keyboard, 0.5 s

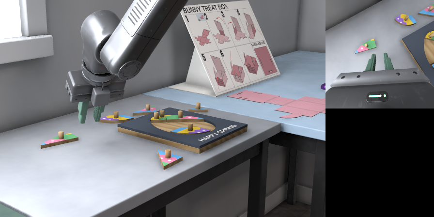R -158 308 1047, -23 84 49, 90 0 43, 22. Camera 1158, 0 27 96, 100 0 0

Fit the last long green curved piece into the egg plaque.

> a53 r2 s12 i8 e8 j3
